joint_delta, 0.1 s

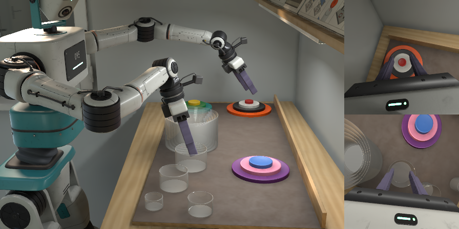R joints 80 31 -79 103 -111 89 -122, 511 -91 76, 28 6 -96, 22 -98 0, 54. L joints 101 42 -117 50 -90 51 -145, 723 482 107, 52 21 -83, 38 -92 0, 56. Torso joints 384. Base. Camera 597 -1339 603, -11 94 -32, 99 11 -2

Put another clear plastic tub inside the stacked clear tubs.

R488503493501487486501500 B500500500
